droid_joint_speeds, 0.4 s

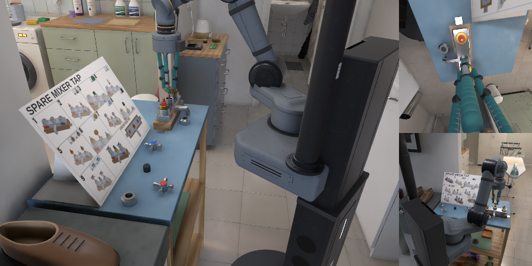R joints 24 -44 22 92 -22 79 -161, 549 58 130, 0 0 -100, 36 93 0, 29. Torso joints 736. Base. Camera -286 796 563, 58 -64 -50, -73 -68 2

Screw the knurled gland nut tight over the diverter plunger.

[0.04, -0.05, 0.08, 0.13, 0.09, -0.25, 0.10, 0.82, 0.000, 0.000, 0.000, 0.000]
